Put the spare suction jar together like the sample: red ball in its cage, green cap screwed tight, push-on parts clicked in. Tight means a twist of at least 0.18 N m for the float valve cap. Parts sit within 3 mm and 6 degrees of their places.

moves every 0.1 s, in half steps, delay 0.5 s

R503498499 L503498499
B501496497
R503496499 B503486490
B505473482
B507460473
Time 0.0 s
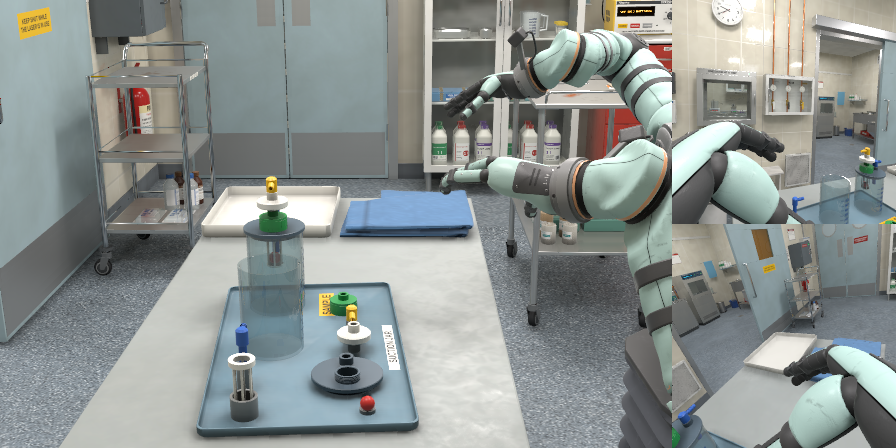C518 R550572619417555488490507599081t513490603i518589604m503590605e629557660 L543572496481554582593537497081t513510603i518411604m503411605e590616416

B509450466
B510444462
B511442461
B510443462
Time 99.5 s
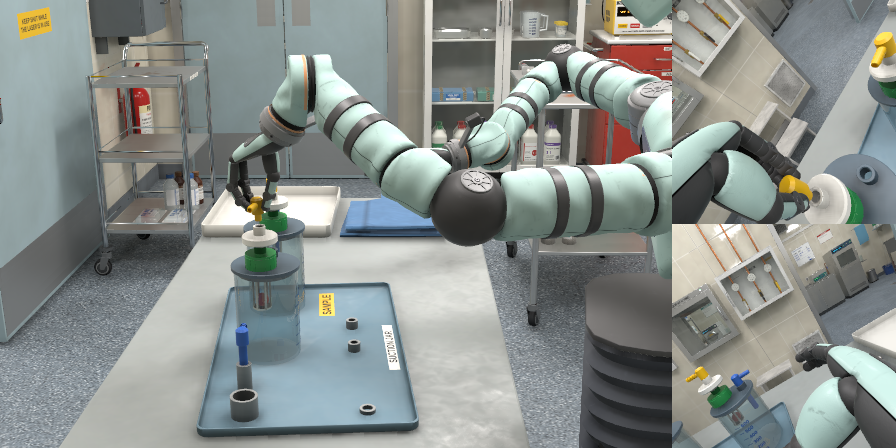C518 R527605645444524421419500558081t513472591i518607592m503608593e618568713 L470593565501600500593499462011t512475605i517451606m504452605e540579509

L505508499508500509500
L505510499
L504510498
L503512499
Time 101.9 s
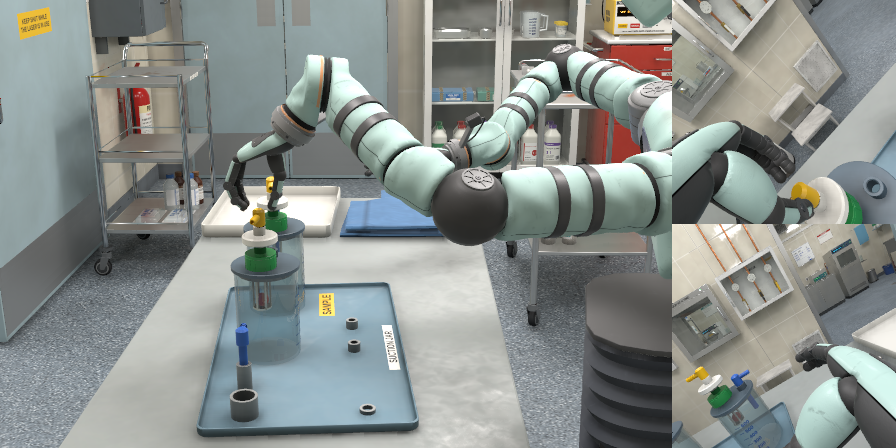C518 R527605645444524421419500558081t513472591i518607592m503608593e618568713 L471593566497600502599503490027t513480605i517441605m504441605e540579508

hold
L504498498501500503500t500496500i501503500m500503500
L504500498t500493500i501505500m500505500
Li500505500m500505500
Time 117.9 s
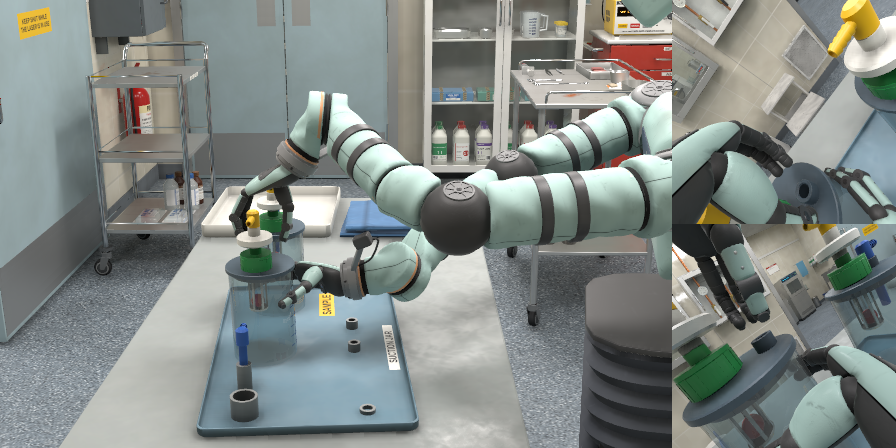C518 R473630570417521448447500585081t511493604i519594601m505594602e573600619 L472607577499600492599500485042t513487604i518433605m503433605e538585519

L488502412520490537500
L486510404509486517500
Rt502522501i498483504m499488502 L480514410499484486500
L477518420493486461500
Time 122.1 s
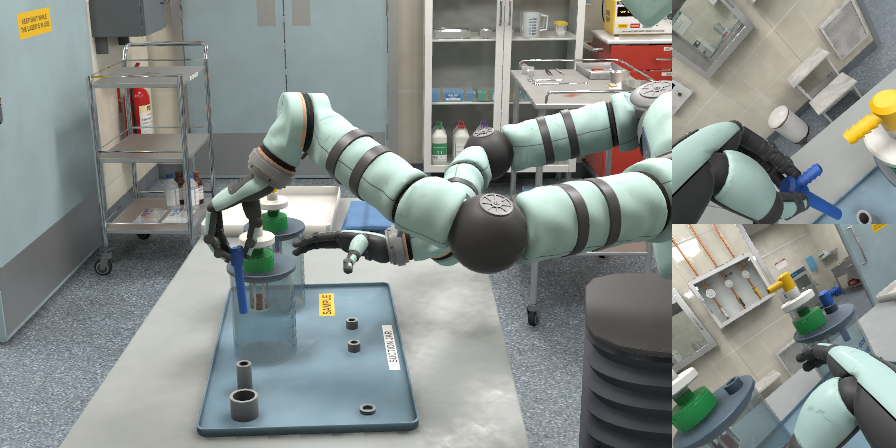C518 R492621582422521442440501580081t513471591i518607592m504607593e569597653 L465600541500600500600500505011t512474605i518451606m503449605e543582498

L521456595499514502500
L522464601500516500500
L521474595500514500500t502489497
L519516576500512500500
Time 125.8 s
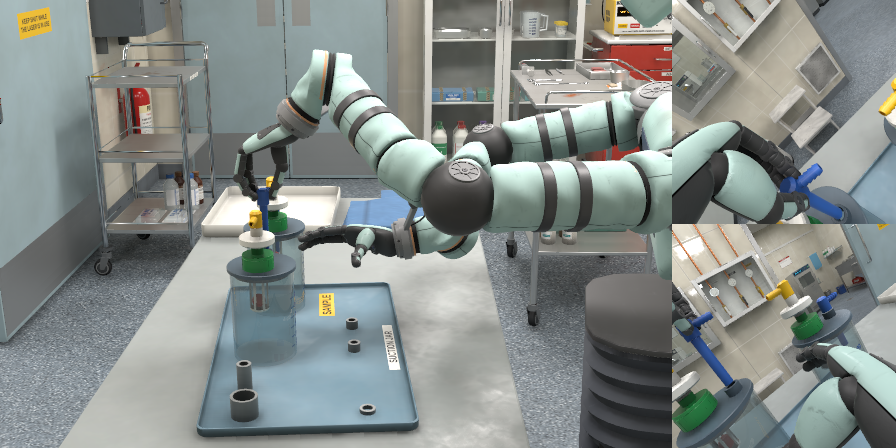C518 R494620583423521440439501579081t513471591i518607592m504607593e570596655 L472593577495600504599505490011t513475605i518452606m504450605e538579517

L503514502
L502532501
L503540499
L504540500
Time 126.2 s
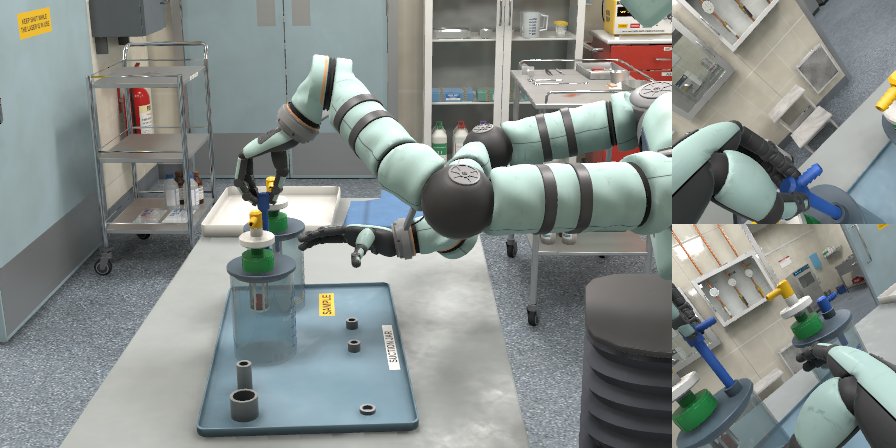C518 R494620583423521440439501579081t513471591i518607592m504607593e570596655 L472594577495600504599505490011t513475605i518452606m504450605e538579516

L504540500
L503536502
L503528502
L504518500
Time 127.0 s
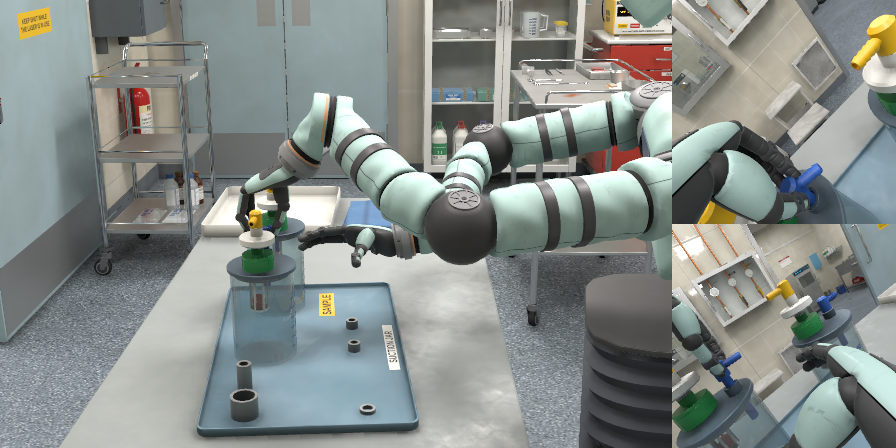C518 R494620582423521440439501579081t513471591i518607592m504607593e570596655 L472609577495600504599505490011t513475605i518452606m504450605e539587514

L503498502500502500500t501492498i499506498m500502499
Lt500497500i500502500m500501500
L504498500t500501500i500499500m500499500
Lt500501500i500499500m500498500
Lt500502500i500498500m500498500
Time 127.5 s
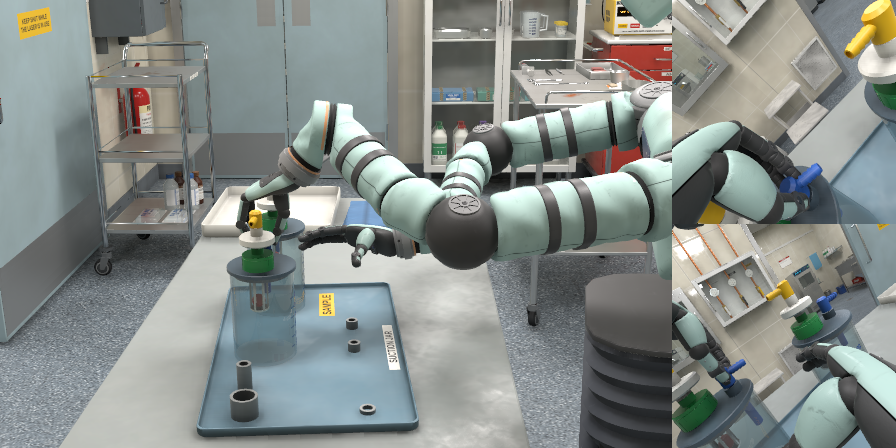C518 R494620583423521440439501579081t513471591i518607592m504607593e570596655 L472610577495600504599505490011t513475605i518452605m504450605e539588514

L503496502t500503500i500498500m500497500
L503486502t500505500i500493500m500494500
L504474500498500499500i500492500m500494500
L504470500496500495500t500502500
L505474503492500491500
L504484505m500499500
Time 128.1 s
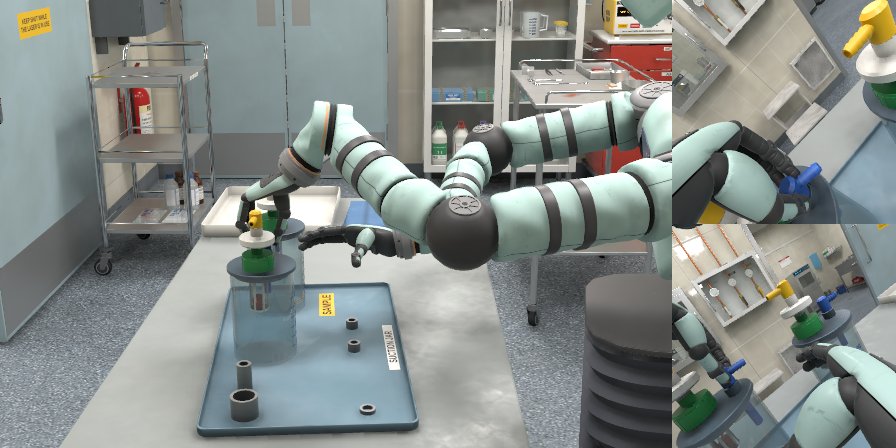C518 R494620583423521440439501579081t513471591i518607592m504607593e570596655 L472611577495600504599505489015t512477605i518449606m503448605e539588514

hold
hold
Li500500499
Lt500495500i500505499m500503500
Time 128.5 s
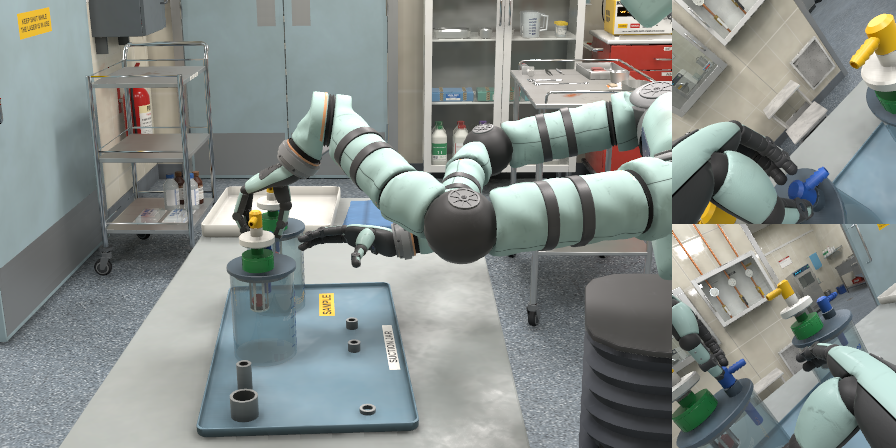C518 R494620582423521440439500579081t513471591i518607592m504607593e570596655 L472607577497600503599503489026t512481605i518442606m503442605e538586515

Lt500493500i500507500m500505500
L503498499i500505500m500505500
Lt500494500i500505500m500505500
L503498502t500494500i500506500m500505500
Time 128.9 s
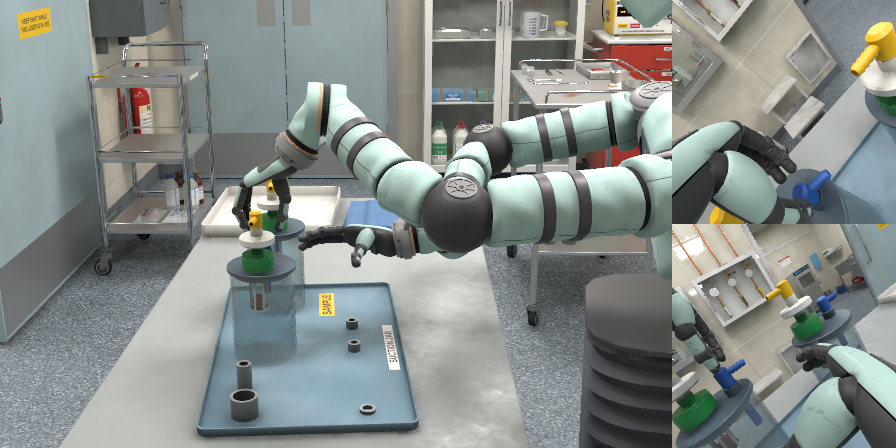C518 R494620583423521440439501579081t513471591i518607592m504607593e570596655 L472605577500600500599500489027t512480605i518441606m503442605e538584517

Lt500494500m500505500
Lt500494500i500506500m500505500
Lt500494500i500506500m500505500
Lt500494500i500506500m500505500
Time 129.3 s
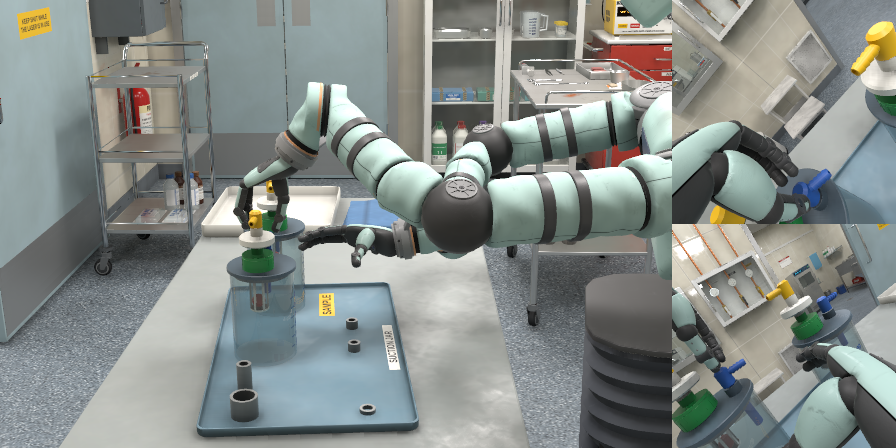C518 R494620583423521440439501579081t513471591i518607592m504607593e570596655 L472605577500600500599500489016t512475605i518447606m503446605e538584517

L504500500m500506499
L504506500t501490496i499508497m500503498
L502510501t502484494i498511496m500504498
L502514501t503475488i498517492m501506497
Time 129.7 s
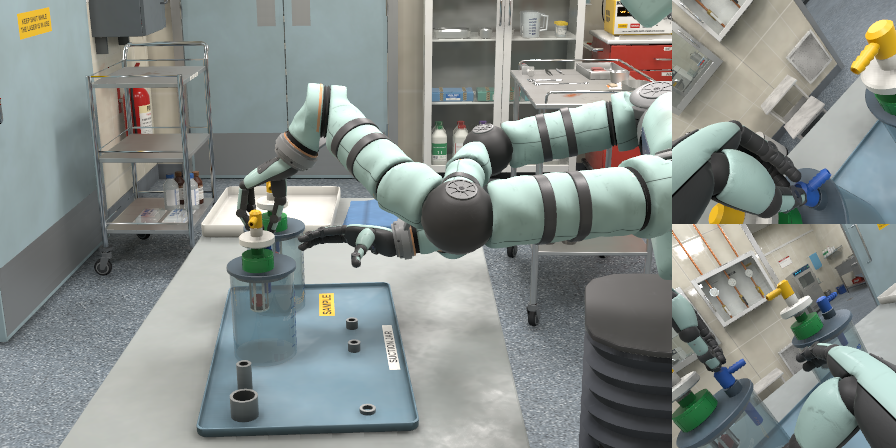C518 R494620583423521440439501579081t513471591i518607592m504607593e570596655 L472606577500600500599500489004t512469605i518453606m503451605e538584517

L502518501t505472485i497520490m501508497
L501524498498500499500t504477489i499517492m501505498
L499528497t504482492i499513494m500503499
L499528497t503488495i499509496m499501499
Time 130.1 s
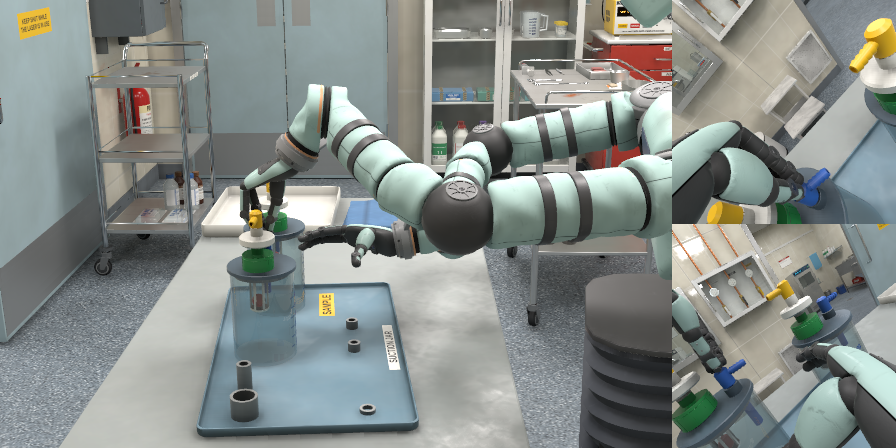C518 R494620583423521440439501579081t513471591i518607592m504607593e570596655 L472606577500600500599500489000t512464605i518457606m503457604e538584516

L499530497t502494498i500506498m499500501
L498528496
L496520495m500500501
L499512495
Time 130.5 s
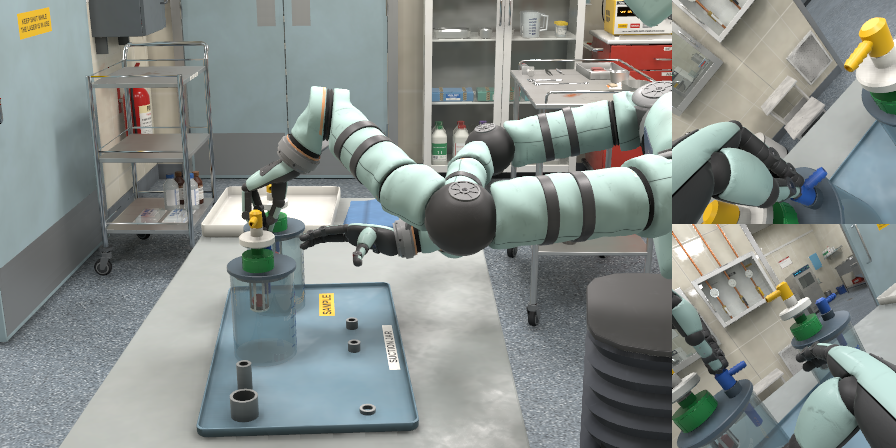C518 R495619583423521440439500579081t513471591i518607592m504607593e570596655 L473607577499600500599501489000t511462604i518458605m504459604e538585517

L499502495
L499492497
L501488498
L503486499
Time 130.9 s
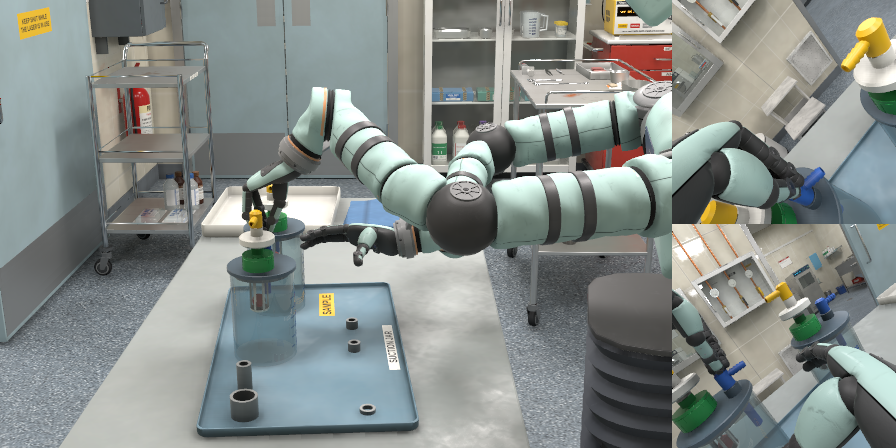C518 R495619583423521440439501579081t513471591i518607592m504607593e570596655 L473607578499600500599501489000t511462604i518458605m503458603e538585517

Lt502496499i499502499m500500501
hold
Lt502495498i499503499m500501500
hold
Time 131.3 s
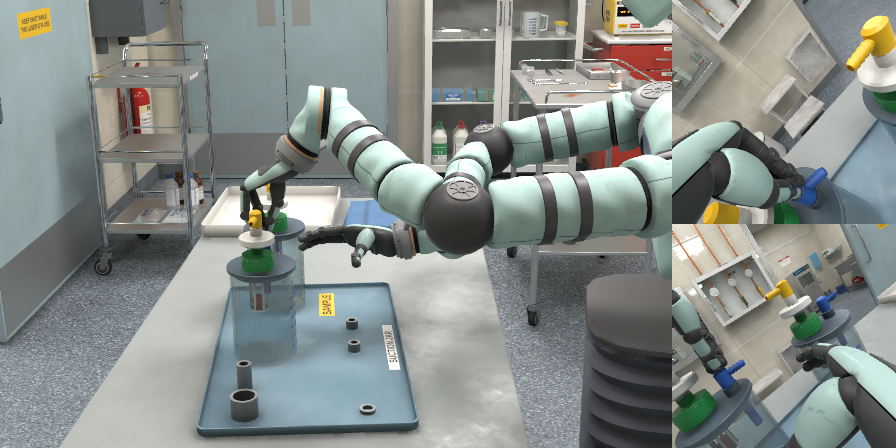C518 R494620583423521440439501579081t513471591i518607592m504607593e569596655 L472606577500600500599500489000t511463605i518459605m503458604e538585517

hold
Lt502494498
L504496500t502496499i500502499m501500500
Lt501497499
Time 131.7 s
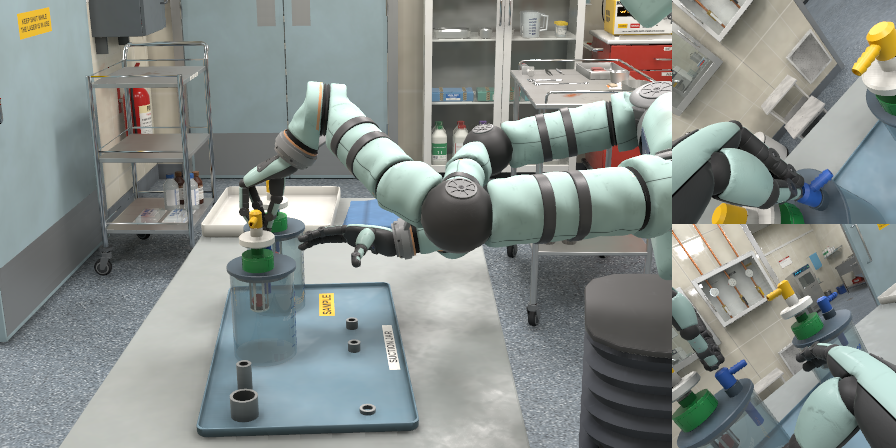C518 R494619582423521440439500579081t513471591i518607592m504607593e569596655 L472605577500600500599500489000t511464605i518459605m503457605e538584517

hold
Li500501500
Lm499500500
hold
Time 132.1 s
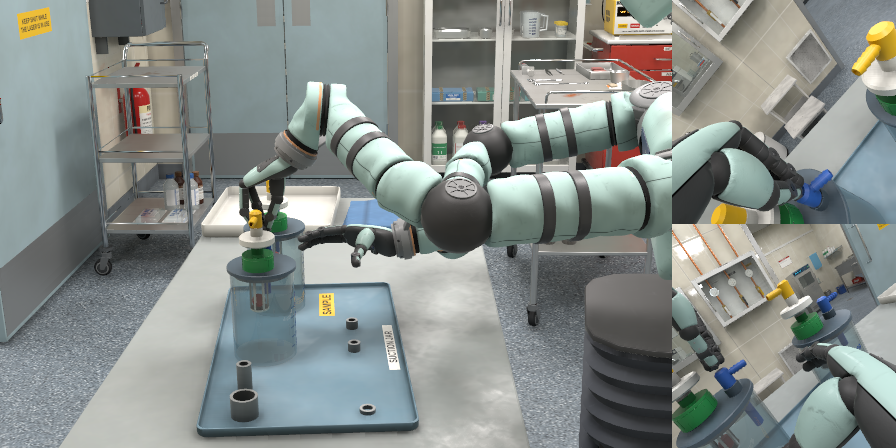C518 R494620583423521440439501579081t513471591i518607592m504607593e570596655 L472605577500600500599500489000t511464604i518458605m503458605e538584517

hold
hold
hold
hold
hold
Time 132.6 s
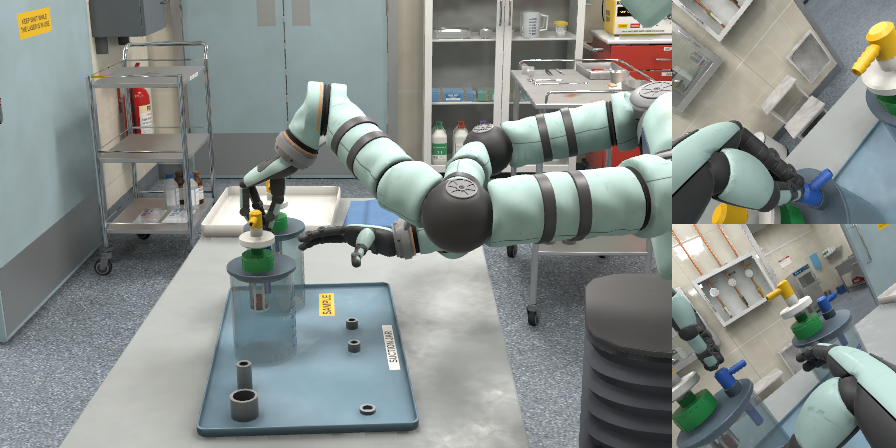C518 R494620583423521440439501579081t513471591i518607592m504607593e570596655 L472605577500600500599500489000t511464605i518458605m504457605e538584517

hold
hold
Li500501500
hold
Lt501497499
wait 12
L503474502
L505448499t500504500i501495501m500495501
L514430487501500505500t500516501i501483502m500484501
R503496502 L524424470502500513500t500525500i502475501m500479501
L540448442501500522500t501523500i500476501m500480500
L556476419504500530500i499482498
L561490411504500533500t501506499i498493497
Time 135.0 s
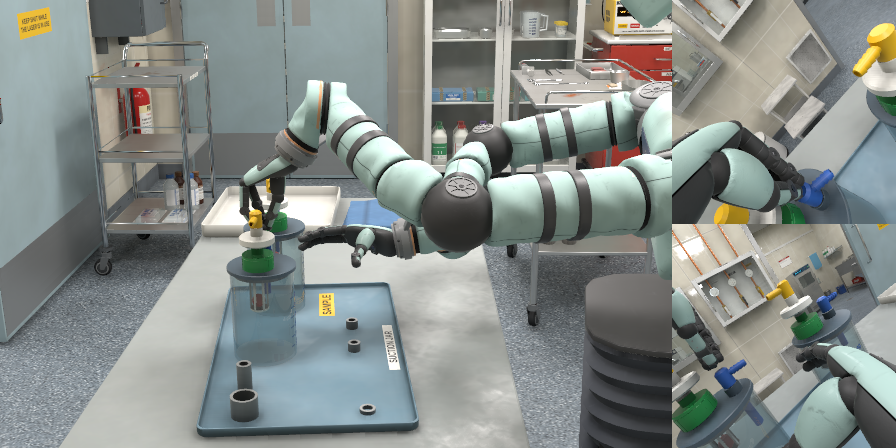C518 R494620582423521440439501579081t513471591i518607592m504607593e570596655 L472603577500600500599500489000t511464604i519458606m503457605e538583517

L561494411504500533500i499498498
L561496415504500530500
L559494423504500525500i500501500
L546490441500500516500
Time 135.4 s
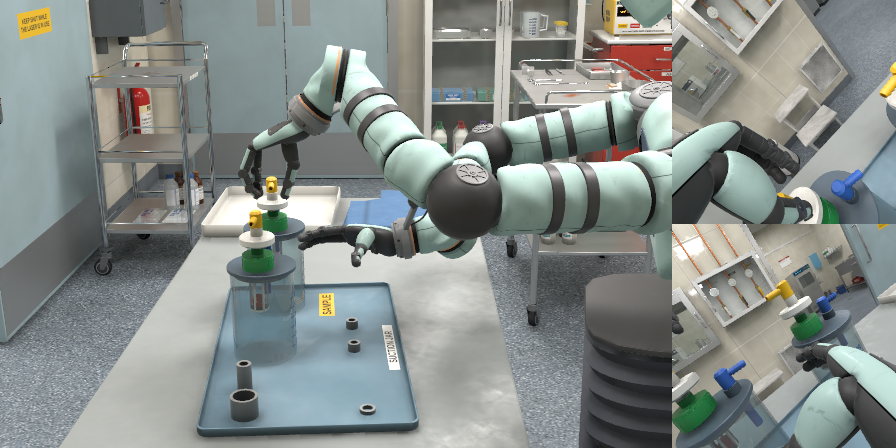C518 R494620583423521440439501579081t513471591i518607592m504607593e570596655 L477590570490600501599510489034t512484605i520438608m503438606e540578508

L530488460499500506500t500500501
L514492480
L505496496500500500500t500499500
hold
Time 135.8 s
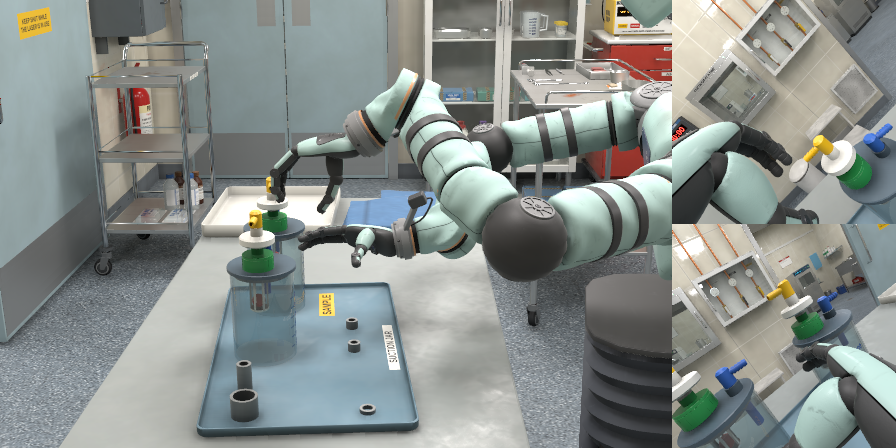C518 R494620582423521440439500579081t513471591i518607592m504607593e570596655 L491588548463593505592537490046t512490604i518431605m503432606e558580476

hold
hold
hold
hold
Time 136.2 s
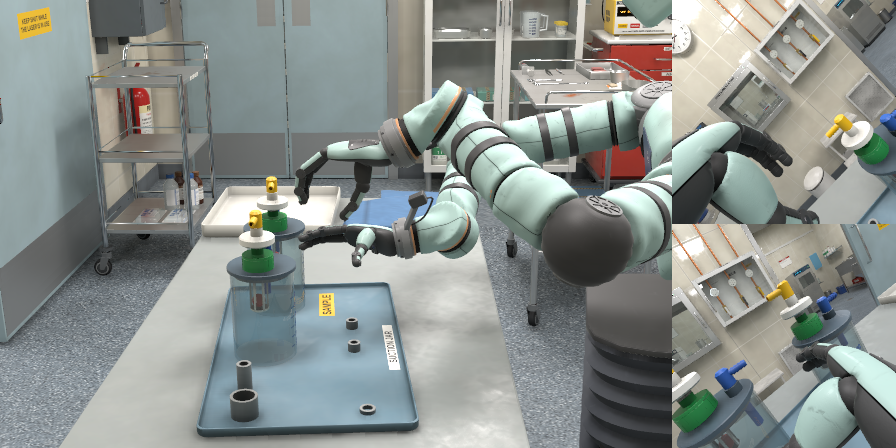C518 R494619583423521440439500579081t513471591i518607592m504607593e570596655 L496587541458591505590542489045t512490605i518432605m503432606e564577471

hold
hold
hold
hold
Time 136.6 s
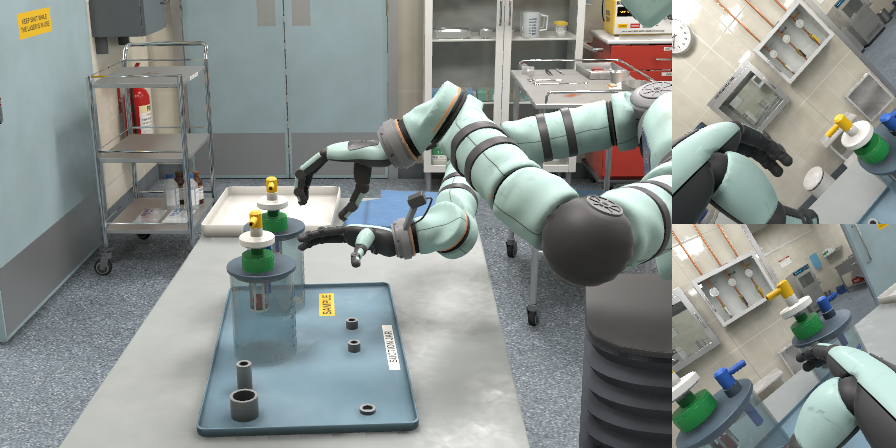C518 R494620583423521440439501579081t513471591i518607592m504607593e570596655 L496587541458591505590542490044t512489604i518432605m503432606e565577471

hold
hold
hold
hold
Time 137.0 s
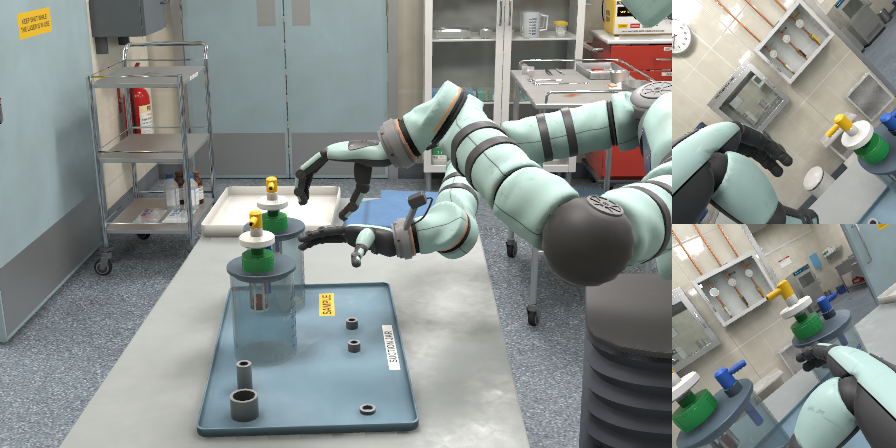C518 R494620583423521440439501579081t513471591i518607592m504607593e570596655 L496587541458591505590542490044t512489604i518432605m503432606e564577471

hold
hold
hold
hold
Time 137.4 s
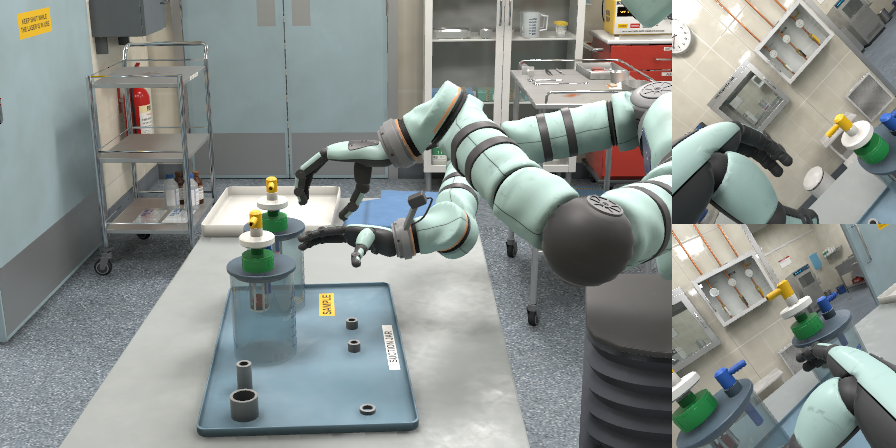C518 R494620583423521440439501579081t513471591i518607592m504607593e570596655 L496587541458591505590542489044t512489604i518432605m503432606e564577471

done
